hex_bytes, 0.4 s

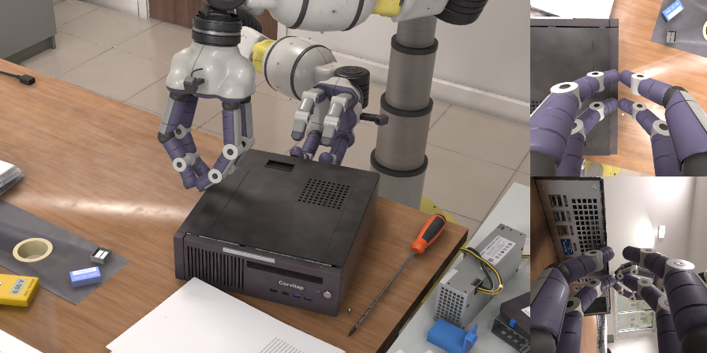R 111 816 1358, -31 -11 -94, 4 -99 10, 13, tips 29 -19 234, 29 20 234, -29 20 234, -29 -19 234. L -92 798 1221, -9 96 -26, -95 0 32, 0, tips 29 13 234, 29 -9 234, -29 -12 234, -29 11 234. Camera 930, 1 55 84, 100 -2 0

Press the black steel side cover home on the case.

8037FB820800800800EEB8008008008008008008008008008008008008007FF800800800800FFC800800800800800800800800800800800800
